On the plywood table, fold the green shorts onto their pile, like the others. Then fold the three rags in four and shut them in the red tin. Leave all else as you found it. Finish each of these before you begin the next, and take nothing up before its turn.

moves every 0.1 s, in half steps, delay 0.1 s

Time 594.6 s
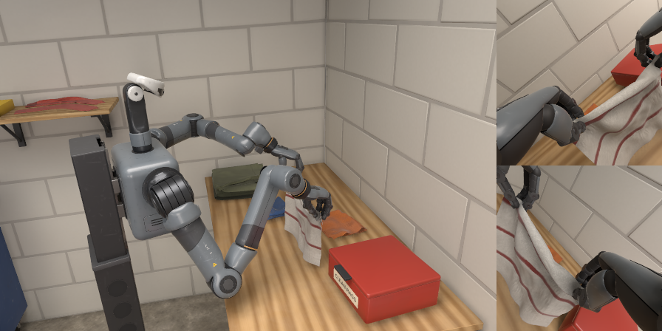C522 R547660533511598513585484550000t517542621i525559625m506559625r487553622e472682484 L535650591517598494401517501000t518455620i525441625m506442624r487447621e433612653

R534482540503496496500 L527480539501500496500
R532484540504496497500 L527480539501500496500
R532484540502496498500 L527480539499500496500
R531484538501496496500 L525482537499498496500
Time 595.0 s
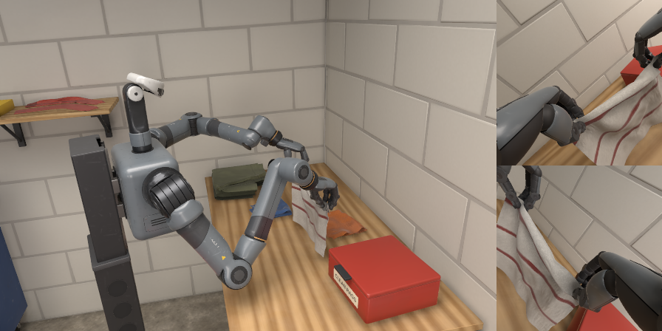C522 R554656541513598515583481553000t517542621i525559625m506559625r487553622e479678489 L541646600519598495402519501000t518455620i525441625m506442624r487447621e432611654

R519488524 L515488524
L505496509500500498500e498490500
Le498490500
hold
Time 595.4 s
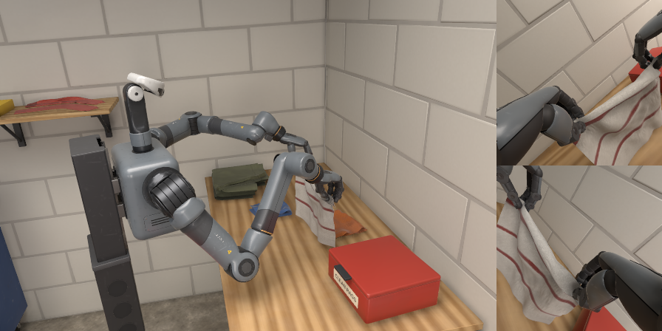C522 R558654546514598515582480554000t517542621i525559625m506559625r487553622e482677490 L544644604521598494402521501000t518455620i525441625m506442624r487447621e432609654

hold
hold
hold
hold
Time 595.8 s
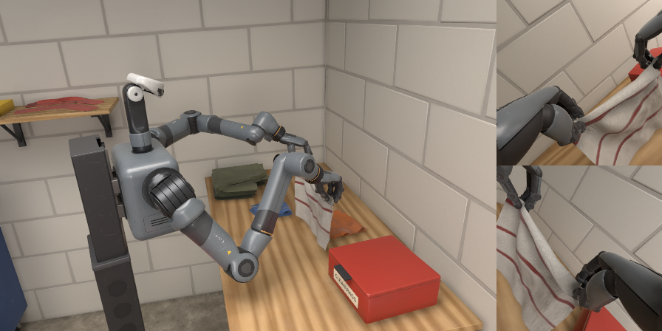C522 R558654545515598515582479554000t517542621i525559625m506559625r487553622e481677490 L544644604521598494402521501000t518455620i525441625m506442624r487447621e432609654

hold
hold
hold
hold
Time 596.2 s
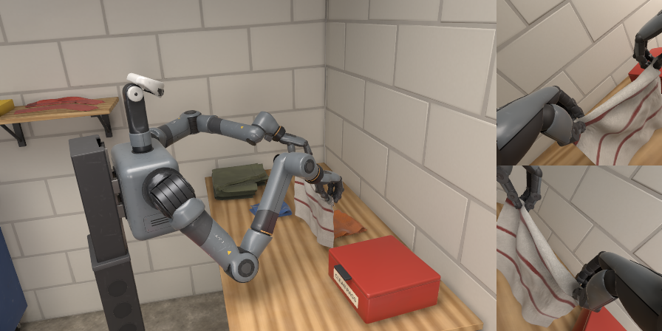C522 R558654545515598515582479554000t517542621i525559625m506559625r487553622e481677490 L544644604521598494402521501000t518455620i525441625m506442624r487447621e432609654

hold
hold
hold
hold
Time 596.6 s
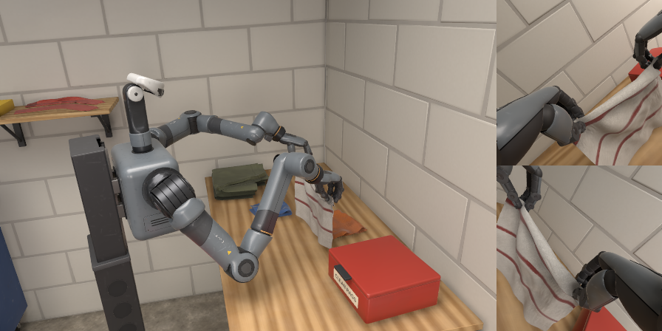C522 R558654545515598515582479554000t517542621i525559625m506559625r487553622e481677490 L544644604521598494402521501000t518455620i525441625m506442624r487447621e432609654

hold
hold
hold
hold
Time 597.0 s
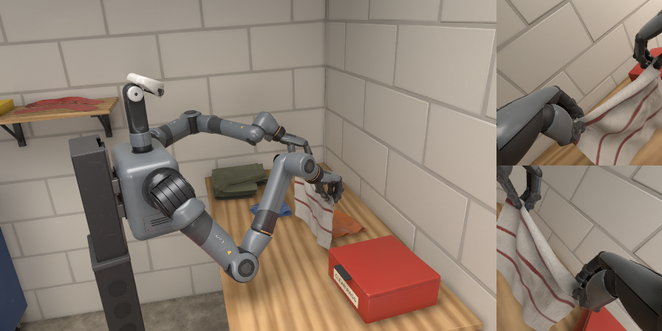C522 R558654545515598515582479554000t517542621i525559625m506559625r487553622e481677490 L544644604521598494402521501000t518455620i525441625m506442624r487447621e432609654

hold
hold
hold
hold
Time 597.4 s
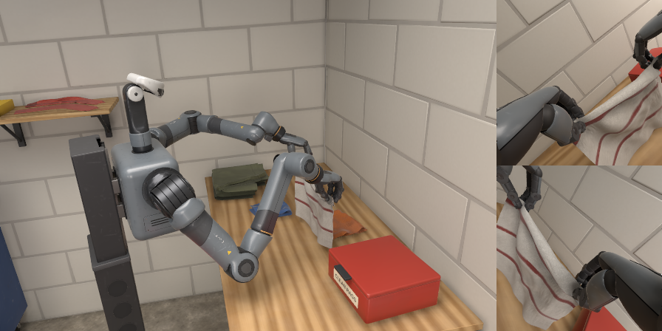C522 R558654545515598515582479554000t517542621i525559625m506559625r487553622e481677490 L544644604521598494402521501000t518455620i525441625m506442624r487447621e432609654

hold
hold
hold
hold
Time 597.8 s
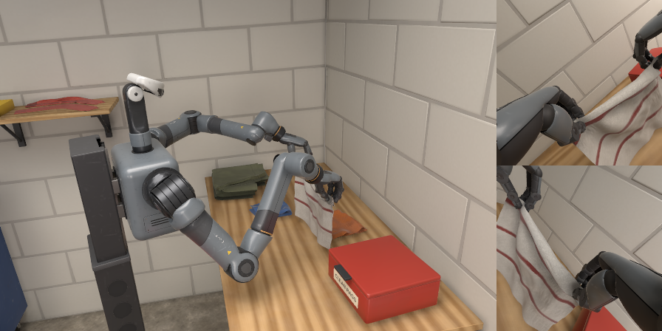C522 R558654545515598515582479554000t517542621i525559625m506559625r487553622e481677490 L544644604521598494402521501000t518455620i525441625m506442624r487447621e432609654

hold
hold
hold
hold
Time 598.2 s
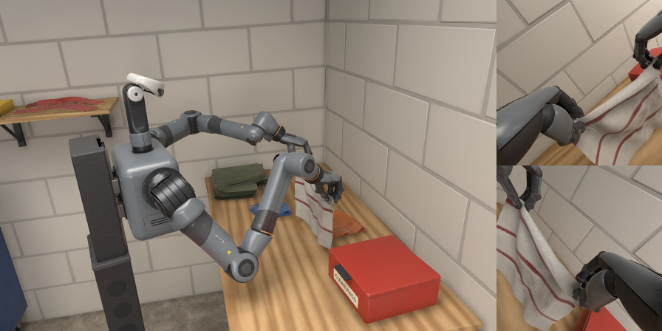C522 R558654545515598515582479554000t517542621i525559625m506559625r487553622e481677490 L544644604521598494402521501000t518455620i525441625m506442624r487447621e432609654

hold
hold
hold
hold
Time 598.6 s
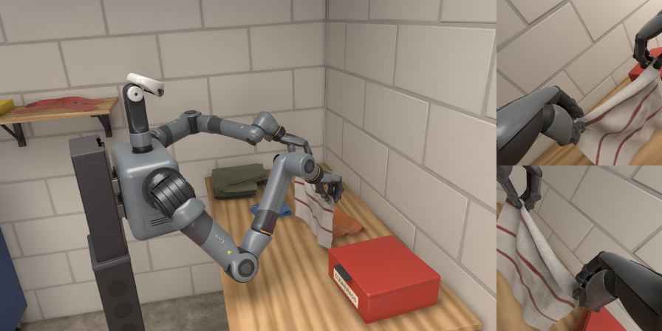C522 R558654545515598515582479554000t517542621i525559625m506559625r487553622e481677490 L544644604521598494402521501000t518455620i525441625m506442624r487447621e432609654

hold
hold
hold
hold
hold
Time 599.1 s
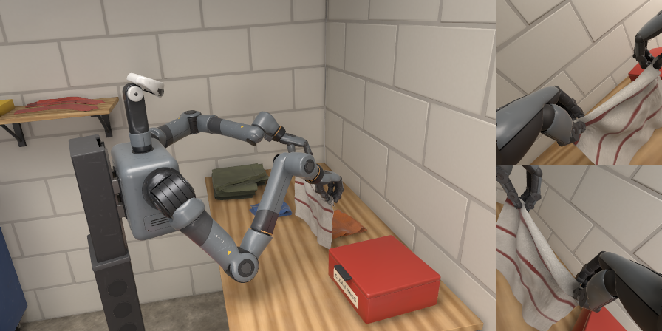C522 R558654545515598515582479554000t517542621i525559625m506559625r487553622e481677490 L544644604521598494402521501000t518455620i525441625m506442624r487447621e432609654

R502502500 L502502500
R510514503502500498500 L514512502500500498500
R523526507503500496500 L527526506499500494500
R529534508505500495500 L534534510499500494500
R523534507505500493500 L529536508501500494500
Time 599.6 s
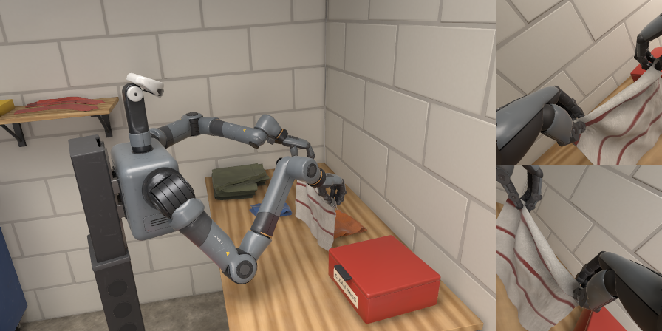C522 R562659547517597518581476553000t517542621i525559625m506559625r487553622e480678490 L549649605524597494403524501000t518455620i525441625m506442624r487447621e434613653

R496536501501500496500 L500534500
R469536492500500500500 L467536492
R454536488 L450534489498500500500
R452538488498500502500 L448536487498500502500
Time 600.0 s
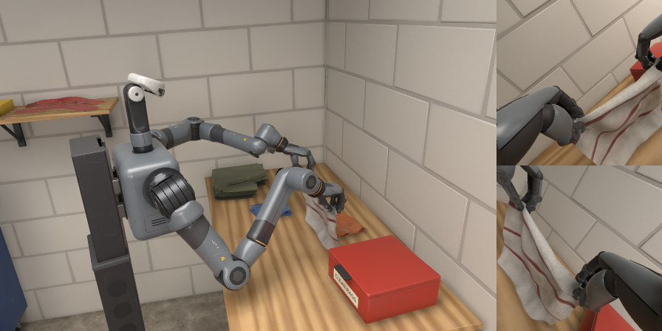C522 R558667546518597518581475553000t517542621i525559625m506559625r487553622e472683487 L545656604525597494403525501000t518455620i525441625m506442624r487447621e431618654

R452546488497500504500 L448546487501500504500
R452550488497500504500 L450552487501500506500
R448554489499500504500 L448554487
R446552487499500504500 L446552487499500504500
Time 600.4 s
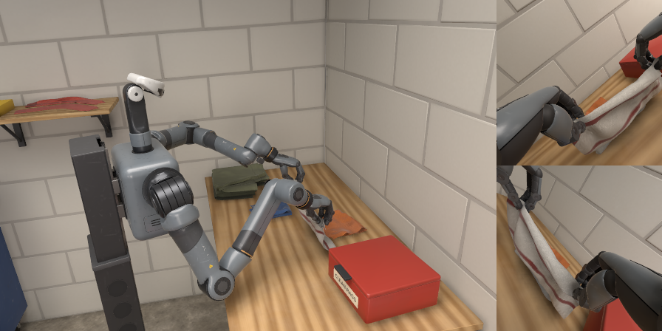C522 R547677543516597517582478553000t517542621i525559625m506559625r487553622e459687482 L534667601523597495403523501000t518455620i525441625m506442624r487447621e425623657

R446552487497500504500 L444554487499500506500e471514510
R448552489497500504500 L446554487501500506500
R448548487497500504500e441502468 L446548487501500506500
R446542487497500504500e445500465 L446546485
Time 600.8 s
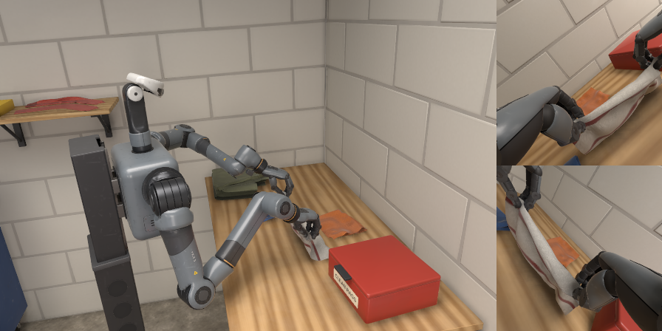C522 R535688540513598515583481553000t517542621i525559625m506559625r487553622e445689477 L522678599519598495402519501000t518455620i525441625m506442624r487447621e419627659

R446540485497500504500 L444542485499500504500
R446540487497498504500 L442542486499500506500
R446540487497498504500 L444542485501502506500
R450538489499500504500 L450540487501502506500
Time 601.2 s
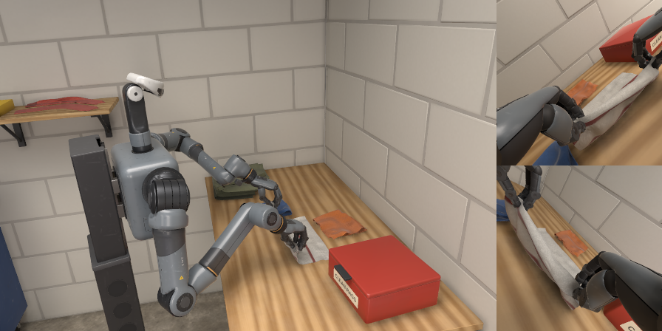C522 R523697538510599512583485554000t517542621i525559625m506559625r487553622e432688471 L509688596515599494401515501000t518455620i525441625m506442624r487447621e412631660

R469522492 L469524492
R488508498
L500502500
hold
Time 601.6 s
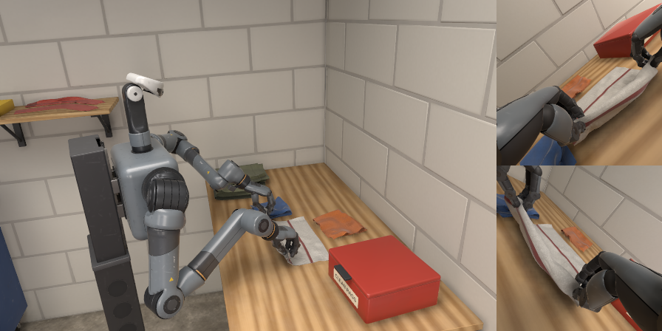C522 R519700537509599512583486554000t517542621i525559625m506559625r487553621e427687470 L505691595514599495401514502000t518455620i525441625m506442624r487447621e410633660

R502500500
hold
R506498501498504500500 L512500502500496500500
R519498506496512503500e524506515 L533502508500490502500
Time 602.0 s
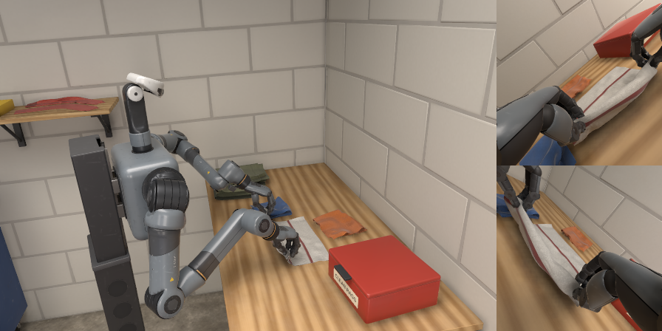C522 R520700537509599512584486553000t517542621i525559625m506559625r487553621e428688470 L506691595514599495401514501000t518455620i525441625m506442624r487447621e410633660

R530498510497518504500e542506511 L550504513503486504500
R534496512496518503500e546504510 L556506515503486506500
R529500508496518503500e538504515 L552512513503488506500
R525508507497518504500t506532482e532504514 L544524510501488506500
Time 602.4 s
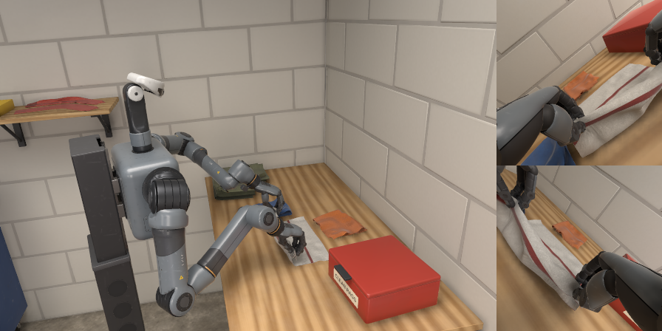C522 R526700539508599508590490542000t517542621i525559625m506559625r487553621e436689473 L517693598510599497401510491000t518455620i525441625m506442624r487447621e420635657

R521514505497516506500e530502510 L540534509499488506500
R521516505497516506500e529500508 L540538509499488506500
R519518506497514506500e525500509 L535536507501488506500
R515516504497512504500 L529532506501490506500
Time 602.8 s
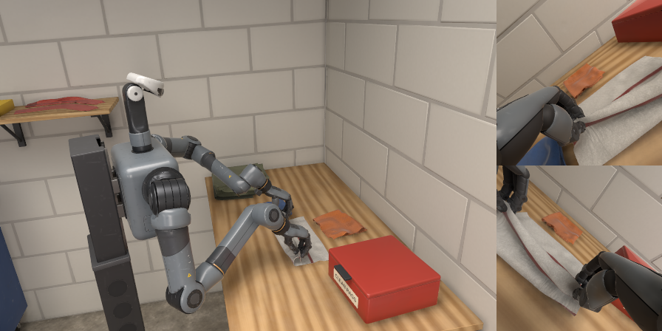C522 R531703540504600505595495531000t516542621i525559625m506559625r487553622e443689475 L525701600505600498402505482000t518455620i525441625m506442624r487447621e427639652

R513516504497512504500 L525528505501490506500
R511516505497512504500 L525526507501490506500
R508514503496510503500 L521520505
R504508501 L510510501500498502500
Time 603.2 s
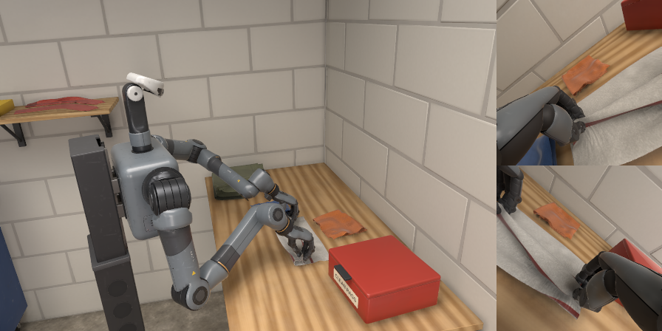C522 R533706540501600502597499523000t516542621i525559625m506559625r487553622e445689479 L530706601501600498403501476000t518455620i525441625m506442624r487447621e433641648

Ri498476489 L500502500500498500500
Rm500487494
hold
hold
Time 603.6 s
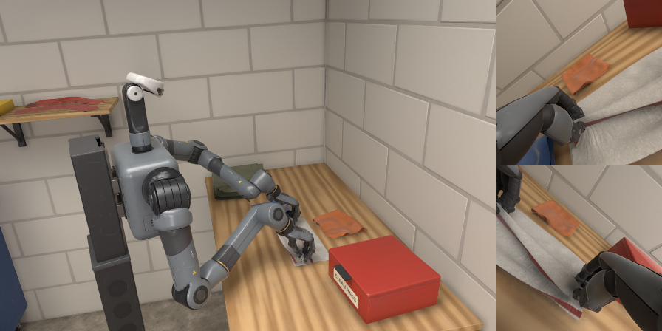C522 R533706540501600502597499522000t516542621i525558625m506558625r487553622e445689479 L530706601501600498403501475000t518455620i525441625m506442624r487447621e433641648

R489506495501502504500 L502506500501500496500
R479510493r500499499e494498485 L502510500503500494500
R483514496498502502500e495498480 L500514500
R494514499 L500514500
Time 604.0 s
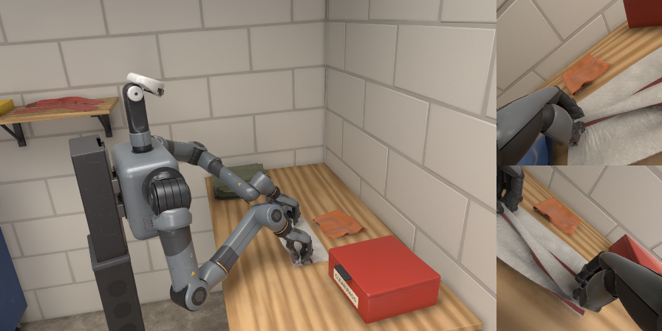C522 R530708539499600501598500521000t516542621i525558625m506558625r487552621e444689476 L531708601504600500403504475000t518455620i525441625m506442624r487447621e432643647

R500512500r500499500 L500512502
hold
R500506500500500502500 L500504500
hold
Rt506532482i498477489 Lt504472484m500512495
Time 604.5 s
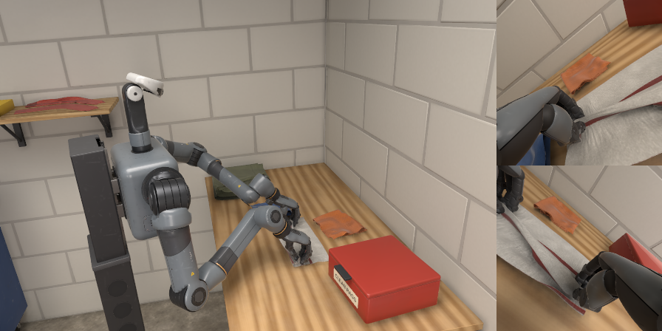C522 R530709540499600501598501521000t516542621i525558625m506558625r487552621e444689476 L531709601504600500403504475000t518455620i525441625m506442624r487447621e432644647

R502508500t504517492i499489495m500498498r499509501 L504504501t502486494i499510496m500501498r499491502
R506508501t501485503i501514501m500516501r498524502 L506504503t499518504i501486501m500484501r498473502
R508508501500500500500t501462503i502526501m500528501r497534500 L508504503t499541504i503470501m500472501r497464500e506494499
R508508501t501456502i503533500m500527501 L510504503t499547503i503470501m500474501
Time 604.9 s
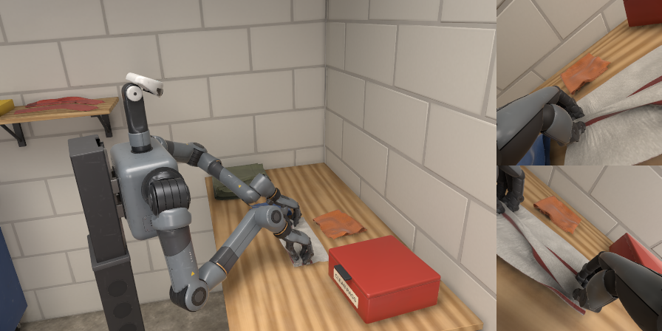C522 R531709540499600501598500521019t517533623i526570626m506569625r485574623e444689477 L532709601505600500403504475019t517465623i526430626m506429625r485424623e433643647

R508508501t500457498m500525500 L506506503498500502500t500545498i502475498m500479499
R506508501t500468495i501511499m500516498r499509499 L504510501t501533495i501491499m500489499r499494499
R506508501t500478495i500502500m500514498 L504510501500500502500t501522494i500497499m500495499
R508506501t500496499m500511499 L506506501t501511497i500501500
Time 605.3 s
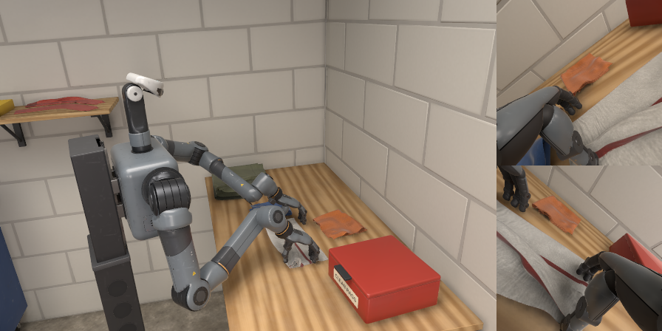C522 R532709540499600501598500521088t517489621i528592625m506594624r483591622e445689477 L533710602503600499403503475087t517511620i528407625m506408625r483409621e434643646

R508504501t500511503i500498500m500498501r500496499 L508504501500500500500t500503499
R508504501t500523504i500493500m500490501r501493500 L508502503t499492502
R508504503t500509502i500501500m500498501r500500499 L508502503t499486504
R508504501t500514501i500495500m500496501r500499500 L508502503t499484503m500498501
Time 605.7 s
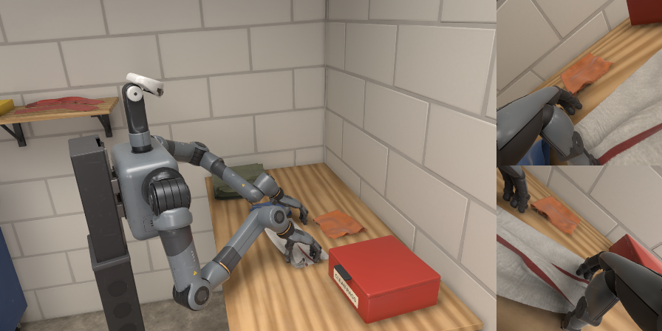C522 R534709540500600501598500521070t517504624i527588625m506591624r484587621e446689478 L534710602503600499403503475085t517510621i528408625m506409624r483408621e435643645

R508504501t500520499i499490499m500494500r500497500 L508504501t500485502
R508504501t500515500i499491500m500495501 L508504503500500500500t500486501
R508506501t500508499i500494500m500494500r501494500 L508506503t501490501m500501500
R508506503500500500500t500502499i500495500m500492500r501490500 L508508503500500500500
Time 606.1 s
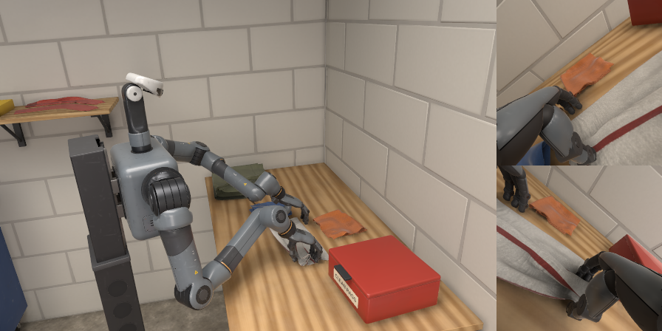C522 R535709541500600501598500521049t517518624i527580625m506587624r484584621e447689478 L536709602502600499403502475073t516498623i528408625m506407625r483408621e436642645

R508506503t500500499r501491500 L508506503
R508504501m500494500r501493500 L508506503
R508504501t500499500r500495500 L510508503
R508504501i500499500m500497501 L508508503t501496501
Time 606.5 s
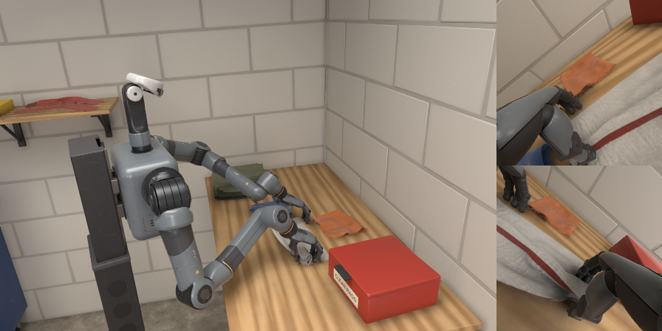C522 R536709541500600501598499521043t517518623i526576624m506580624r485574621e448689478 L537709603501600499403501475072t516497623i528408625m506408625r483408621e437642644

R508504503r500497500 L508508503
R508504503 L508508503t501496501
R508506503m500499500r500498500 L508508503
R508506501 L508508503
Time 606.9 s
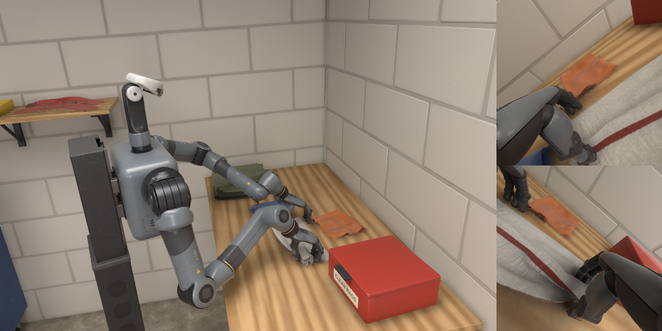C522 R538709541500600501598499521041t517518623i526575624m506576624r485571621e450689479 L539709603501600498403501475074t516499624i528408625m506408625r483408621e438642643

R506504501
R506504501500500500500
hold
hold
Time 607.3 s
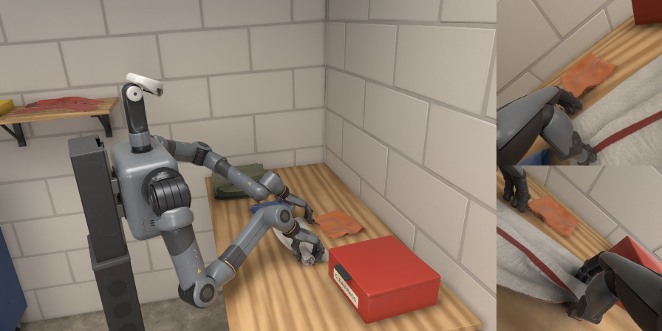C522 R538709541501600502598499521041t517517623i526574624m506575624r485571621e450689479 L539709603501600498403501475074t516499624i528408625m506408625r483408621e438642643

hold
R502492500t500503500i500499500 L502494502i500504500m500503500r500503500
R500478500t501514498i499493499m500497500 L500480502t501490500i499509500m500509500r501509500
R494468503500496500500t502526494i499486497m500493499 L494470499500504498500t500489500i499512500m500512500r501512500
R486466504500490500500t503531491i499482496m500490498r500498500 L483466494500510500500t500491500i499512500m500512500r501512500
R482464502500488500500t501519494i499488497m500492498r500496500 L479464493500512502500t499490500i499511500m500511500r501511500e489472520
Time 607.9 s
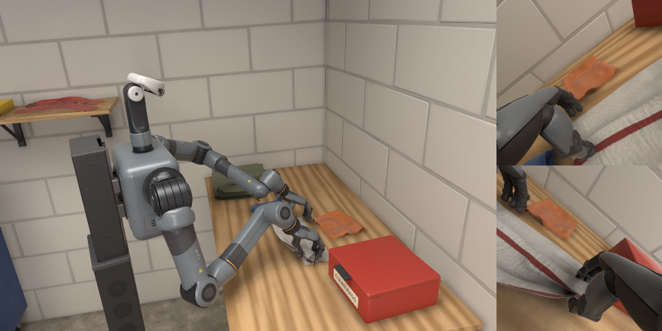C522 R538705542500600501597499523017t518535620i525565623m506571623r485570621e451689479 L538705603502600498403501477054t517489624i527418625m506418625r484418621e437640646

R484468502500488502500t500503500i500495500m500495500r501494500 L477466493500512502500t500492500i500505500m500505500r500505500e489472520
R487480506500490502500t499495503i500498501r501494500 L474480489500510502500t500498500i500504500m500504500r500504500e482482519
R487492512500490500500t499492504i500500501m500499501r500495500 L472490488500510500500t500498500
R485496512500490500500m500499501r500495500 L468496486500510500500t500496499i500504499m500503499
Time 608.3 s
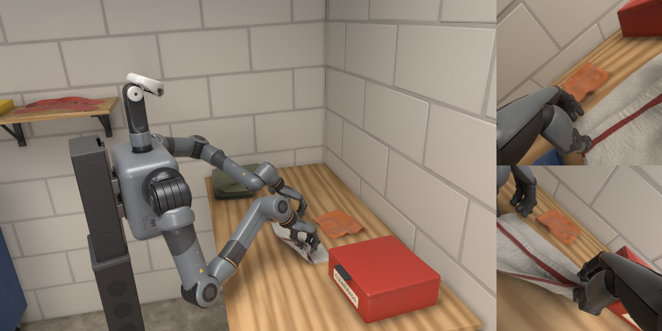C522 R534699543500600502595500531006t518540620i525561623m506565623r486564621e452689479 L533699601500600499401500485039t517481624i526426625m506426625r485426621e434636649

R485496512500490500500t500495502 L466496486500510500500t500498500i500501500m500501500
R485496512500492500500t500496502i500500501r500497500 L466496486498510500500
R485498512500492500500r500498500 L466498486498508500500t500501500
R485498512500490500500t500498501r500498500 L468498486500508500500i500499500
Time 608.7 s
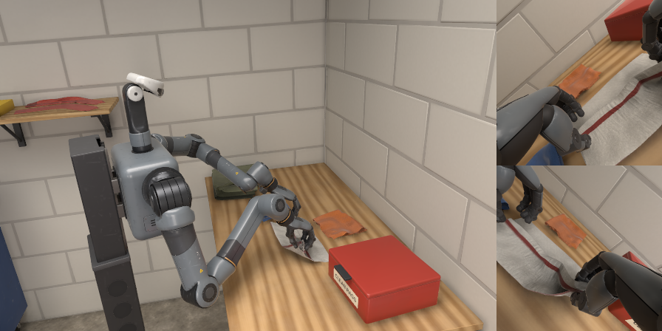C522 R531699545500600501593500537013t517533623i525561624m506564624r486560621e451689478 L526698598501600498400501493035t517479624i526428625m506427625r485427621e429635652

R485496512500490500500m500499500r500498500 L468496486500510502500
R485496512500490502500r500498500 L466496486500510502500
R487496510500492502500 L468496488500508500500e483492510
R493498505500496500500 L481498491e491492507
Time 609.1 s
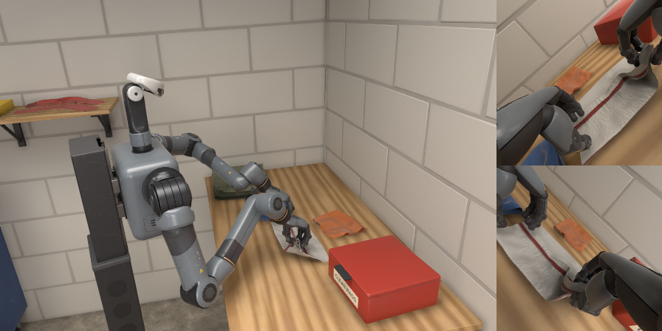C522 R528698548499600501590500544014t517532623i525561624m506564624r486557621e451688478 L518698595500600498400500500036t517480624i526427625m506427625r485427621e425634655

R498500502t500499500 L494500497500502500500
hold
hold
hold
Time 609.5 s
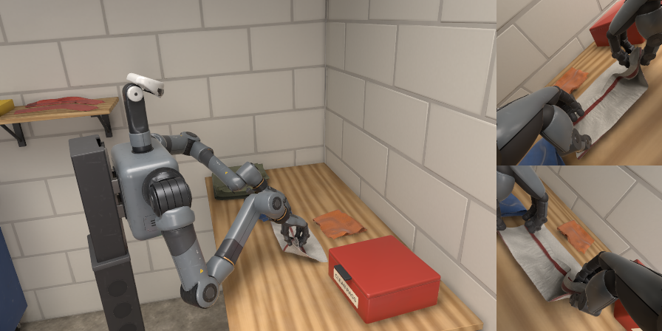C522 R528698548499600501589500545015t517531623i525561624m506563624r487557621e451689478 L517698594500600498400500501036t517480624i526427625m506427625r485427621e425634655

R511514480500510500500
R521528463500522500500
R519530463500522500500
R515522474500518500500
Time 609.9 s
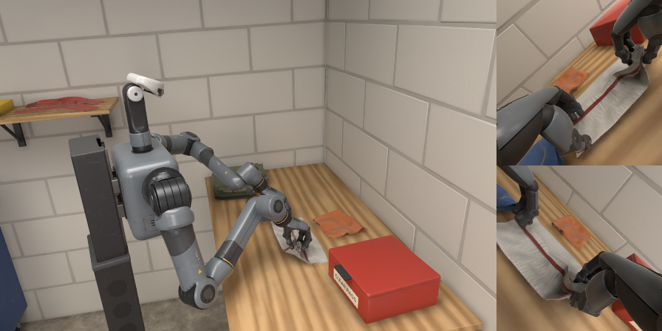C522 R530702544499600501593500536015t517531623i525561624m506563624r487557621e449689477 L517698594500600498400500501036t517480624i526427625m506427625r485427621e425634655

R509520479500514500500
R508518481500512498500
R505510489500508498500
hold
